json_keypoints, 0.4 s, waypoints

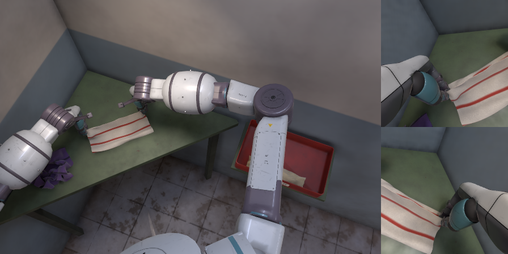R 800 -146 68, -22 2 -98, 98 -1 -22, 0, tips 18 53 153, 30 62 155, 6 60 154. L 800 107 69, -23 -4 -97, -97 2 23, 0, tips 20 -50 153, 30 -62 155, 6 -58 153. Base. Camera 111 -87 1286, 40 -16 -90, -38 -92 0
{"right": {"points": [825.6, -149.5, 184.7, 789.7, -146.3, 69.8, 809.3, -146.6, 65.4], "thumb": [18.3, 52.8, 152.9], "index": [30.1, 61.9, 154.7], "middle": [5.7, 60.0, 154.1]}, "left": {"points": [827.8, 111.7, 185.3, 790.7, 106.9, 70.9, 810.2, 106.5, 66.3], "thumb": [20.0, -50.4, 153.2], "index": [30.3, -61.9, 154.7], "middle": [6.4, -57.9, 153.3]}, "base": [0.0, 0.0, 0.000]}

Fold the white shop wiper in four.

{"right": {"points": [844.1, -146.2, 161.9, 804.4, -146.6, 48.2, 823.7, -147.2, 43.2], "thumb": [24.5, 79.9, 141.3], "index": [28.5, 42.5, 146.2], "middle": [6.7, 52.0, 149.8]}, "left": {"points": [846.3, 108.2, 163.2, 805.9, 106.5, 49.8, 825.2, 106.4, 44.7], "thumb": [24.6, -77.8, 142.1], "index": [28.0, -42.3, 146.1], "middle": [6.9, -51.5, 149.6]}, "base": [-0.1, 0.1, 0.000]}
